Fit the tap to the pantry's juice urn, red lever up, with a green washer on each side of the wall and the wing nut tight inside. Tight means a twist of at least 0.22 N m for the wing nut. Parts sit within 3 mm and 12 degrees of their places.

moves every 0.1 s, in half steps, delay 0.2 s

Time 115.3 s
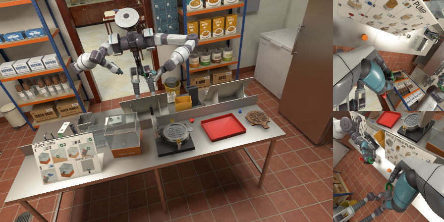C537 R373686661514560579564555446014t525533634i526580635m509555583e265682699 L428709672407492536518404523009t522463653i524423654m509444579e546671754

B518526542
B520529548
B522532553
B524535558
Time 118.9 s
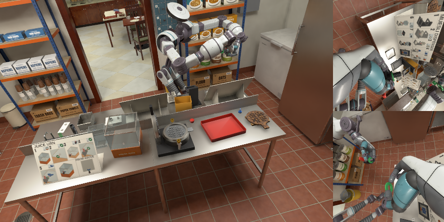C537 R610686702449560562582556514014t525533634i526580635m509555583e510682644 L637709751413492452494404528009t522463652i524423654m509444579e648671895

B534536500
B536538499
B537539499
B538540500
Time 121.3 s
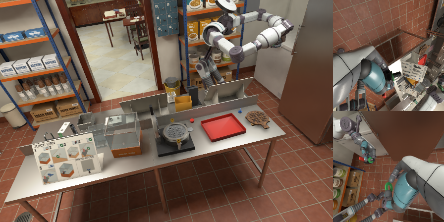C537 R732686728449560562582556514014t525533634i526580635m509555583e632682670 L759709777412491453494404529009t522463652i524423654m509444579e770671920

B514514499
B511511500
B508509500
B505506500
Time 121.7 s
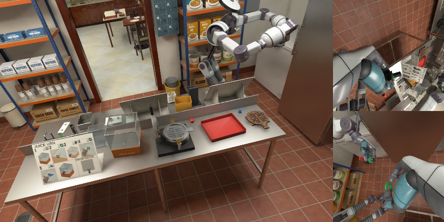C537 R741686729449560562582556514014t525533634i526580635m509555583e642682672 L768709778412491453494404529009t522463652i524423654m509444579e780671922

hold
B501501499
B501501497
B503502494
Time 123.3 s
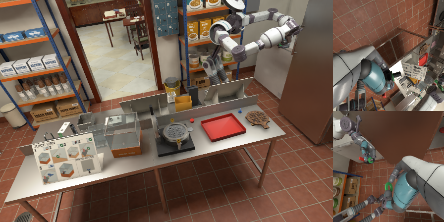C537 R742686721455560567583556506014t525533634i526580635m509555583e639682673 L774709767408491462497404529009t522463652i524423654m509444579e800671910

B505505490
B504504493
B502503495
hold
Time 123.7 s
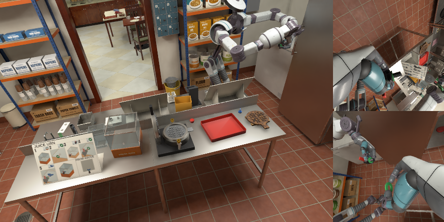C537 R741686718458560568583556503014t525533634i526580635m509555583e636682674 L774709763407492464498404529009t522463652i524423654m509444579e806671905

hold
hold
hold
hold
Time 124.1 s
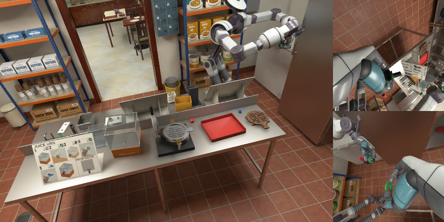C537 R741686718458560568583556503014t525533634i526580635m509555583e636682674 L774709763407491465498404529009t522463652i524423654m509444579e807671904

hold
hold
hold
hold
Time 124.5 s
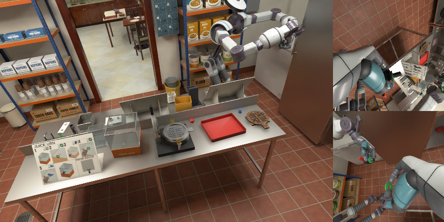C537 R741686718458560568583556503014t525533634i526580635m509555583e636682674 L775709763407491465498404529009t522463652i524423654m509444579e807671904

hold
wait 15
B500500497
Lt503479494 B500499494
B501499491
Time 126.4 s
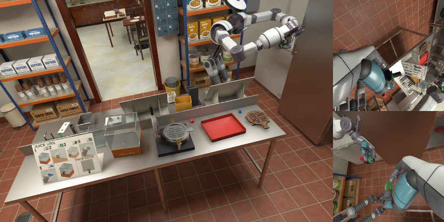C537 R741686718458560568583556503014t525533634i526580635m509555583e636682674 L774709763407491465498404529009t522463652i524423654m509444579e807671904

B501499489
B501499487
B501498485
B501498484
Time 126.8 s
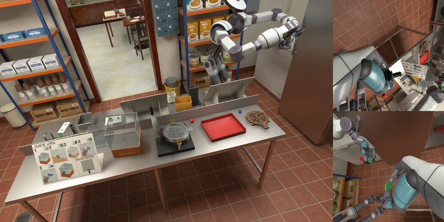C537 R738686716459560569583556501014t525533634i526580635m509555583e632682674 L773709760406491467498404529010t522463653i524423654m509444579e808671900

B501498483
B501498482
B501498482
B501498483
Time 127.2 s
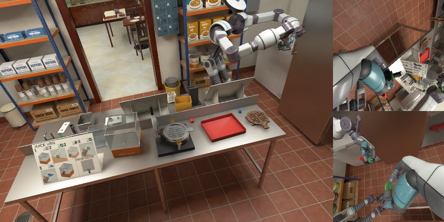C537 R732686711462560571583556497014t525533634i526580635m509555583e625682674 L769709753405491471500404529010t522464653i524423654m509444579e811671892

B501498484
B501498485
B501498487
B501498489
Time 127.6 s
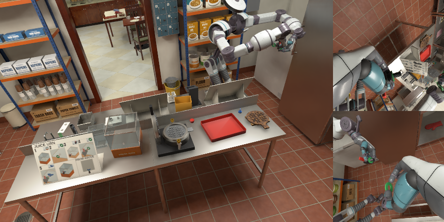C537 R725686706466560573583556493014t525533634i526580635m509555583e616682674 L764709746403491476501404529010t522464653i524423654m509444579e813671883

B500499491
B500500494
hold
B500500498
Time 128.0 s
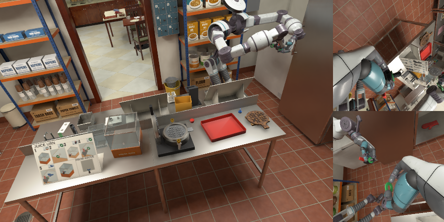C537 R720686702468560574583556490014t525533634i526580635m509555583e610682675 L760709742403491479502404529010t522464653i524423654m509444579e814671876

B500499497
B501499494
B501499492
B501499489
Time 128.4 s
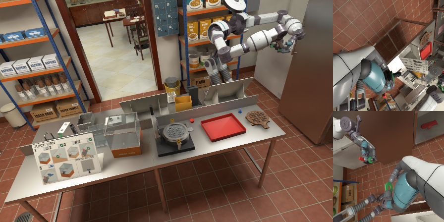C537 R719686702469560574582556489014t525533634i526580635m509555583e609682675 L760709741402491480502404529010t522464653i524423654m509444579e814671875

B501498487
B501498485
B501498483
B501498482
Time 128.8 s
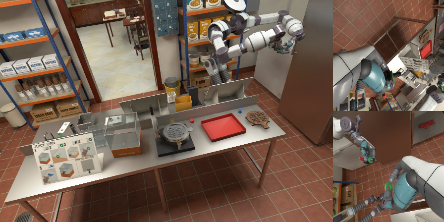C537 R715686699471560575582556487014t525533634i526580635m509555583e604682675 L757709737402491483503404529010t522464653i524423654m509444579e815671869

B501498482
B501498482
B501498483
B501498484
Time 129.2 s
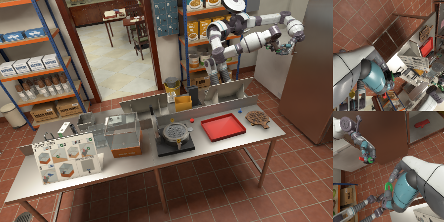C537 R708686695475560576581556483014t525533634i526580635m509555583e596682677 L751709731401491488505404529010t522464653i524423654m509444579e816671860

B501498485
B501498487
B501499489
B500499492
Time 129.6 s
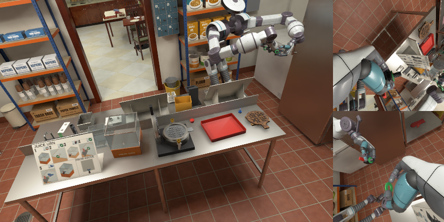C537 R701686691478560577581556479014t525533634i526580635m509555583e588682678 L746709725401491492506404529010t522464653i524423654m509444579e816671851

B500500494
hold
B500500498
B500499497
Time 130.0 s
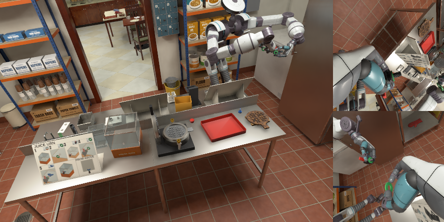C537 R697686690480560578580556477014t525533634i526580635m509555583e584682679 L742709722401491495507404528010t522464653i524423654m509444579e816671847

B501499494
B501499491
B501499489
B501498487
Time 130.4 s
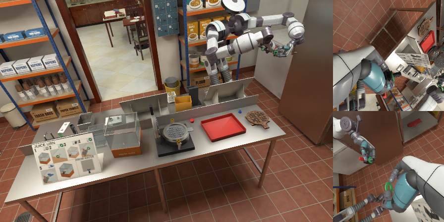C537 R695686689481560578580556477014t525533634i526580635m509555583e582682680 L741709721400491496507404528010t522464653i524423654m509444579e816671845

B501498485
B501498483
B501498482
B501498482
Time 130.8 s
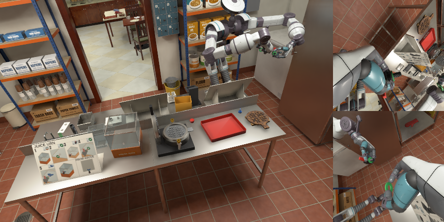C537 R690686687484560578579556474014t525533634i526580635m509555583e576682681 L737709717400491499508404528010t522464653i524423654m509444579e816671838

B501498482
B501498483
B501498484
B501498485
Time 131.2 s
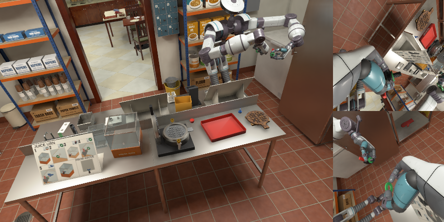C537 R681686684488560579577556470014t525533634i526580635m509555583e568682684 L730709712400491504509404528010t522464653i524423654m509444579e815671829

B501498487
B500499490
B500499493
B500500495
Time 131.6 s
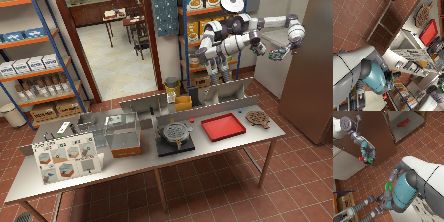C537 R674686681491560580576556466014t525533634i526580635m509555583e561682687 L724709707401491509511404527010t522464653i524423654m509444579e814671820

hold
B500500498
B500499496
B501499493
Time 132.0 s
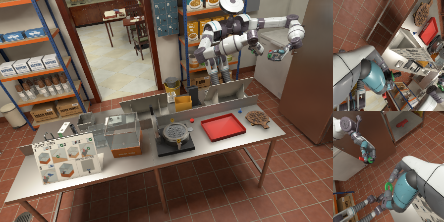C537 R672686681493560580576556465014t525533634i526580635m509555583e559682688 L722709706401492510511404527010t522464653i524423654m509444579e814671818

B501499491
B501499488
B501498486
B501498484
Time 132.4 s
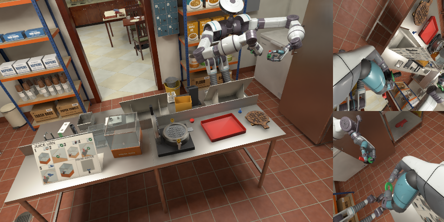C537 R669686680494560580575556464014t525533634i526580635m509555583e556682689 L720709704401491512511404527010t522464653i524423654m509444579e814671815

B501498484
B501498482
B501498482
B501498482
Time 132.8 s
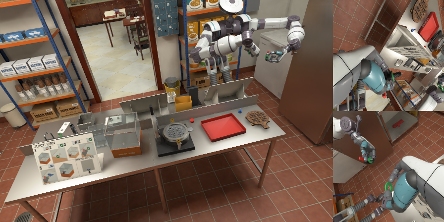C537 R662686678497560580573556461014t525533634i526580635m509555583e549682692 L714709701402491516513404526010t522464653i524423654m509444579e812671807

B501498483
B501498484
B501498486
B501499488
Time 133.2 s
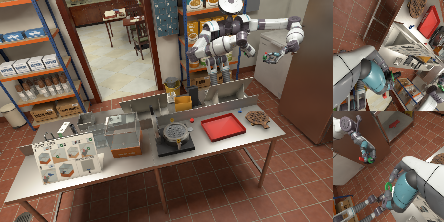C537 R654686677501560580571556457014t525533634i526580635m509555583e542682696 L706709696403491521514404526010t522464653i524423654m509444579e810671797

B501499490
B500499493
B500499496
B500499496
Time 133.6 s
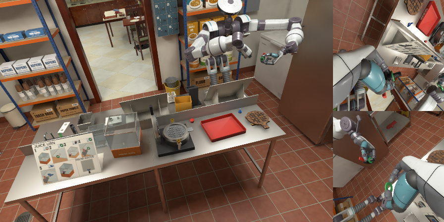C537 R647686676504560580570556455014t525533634i526580635m509555583e536682700 L701709694403492524515404525010t522464653i524423654m509444579e808671791

B501498486
B502497471
B502496461
B502496465
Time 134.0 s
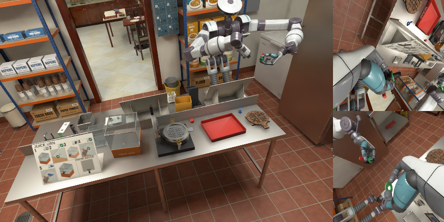C537 R644686676505560580569556453014t525533634i526580635m509555583e534682701 L698709692404491526515404525010t522464653i524423654m509444579e807671787

B501497481
B501500494
B501504499
B502508496
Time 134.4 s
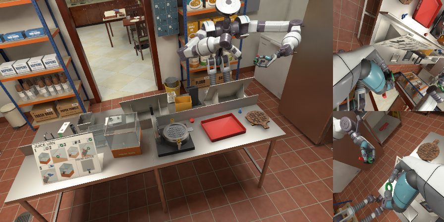C537 R627686674513560579564555447014t525533634i526580635m509555583e521682711 L682709686407492535517404523010t522464653i524423654m509444579e801671771

B503510492
B504512489
B505514487
B505516485
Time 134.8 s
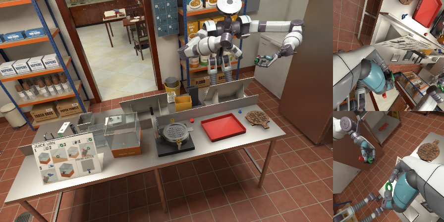C537 R630686675514560579564556447014t525533634i526580635m509555583e522682711 L685709686407491536518404523010t522464653i524423654m509444579e803671769

B506519483
B507522481
B508525479
B509527477
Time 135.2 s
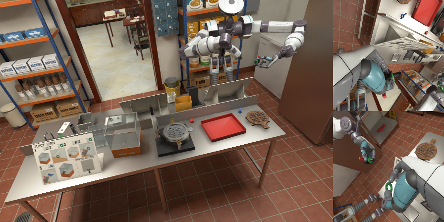C537 R629686674517560578562556444014t525533634i526580635m509555583e524682715 L685709683409492540519404522010t522464653i524423654m509444579e806671761

B510528475
B510530473
B511532471
B511534470
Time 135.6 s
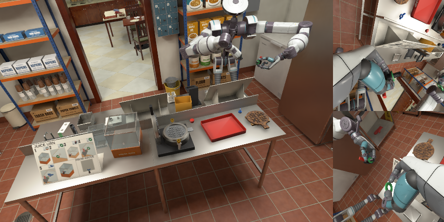C537 R631686672522560577558556440014t525533634i526580635m509555583e528682720 L687709677411491545520404521010t522464653i524423654m509444579e813671748

B512536469
B513537468
B513538466
B513539465
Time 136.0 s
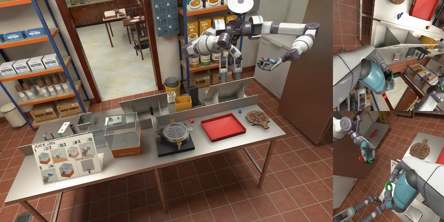C537 R631686670528560575553556436014t525533634i526580635m509555583e533682727 L687709671415492553522404520010t522464653i524423654m509444579e819671731

B514541464
B515541464
B515542463
B514542463
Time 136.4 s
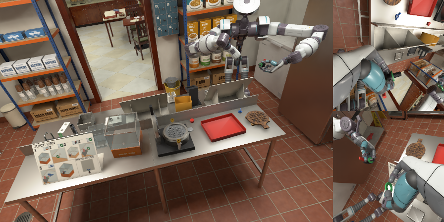C537 R632686668536560572546556431014t525533634i526580635m509555583e539682734 L688709663421492561523404517010t522464653i524423654m509444579e825671710

B514543463
B515543463
B515542462
B515542462
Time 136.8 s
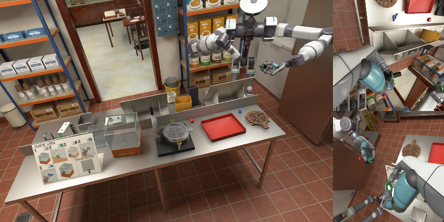C537 R633686665543560568539556426014t525533634i526580635m509555583e548682740 L688709654428491569525404515010t522464653i524423654m509444579e829671687

B514542463
B514541464
B514540464
B514540465
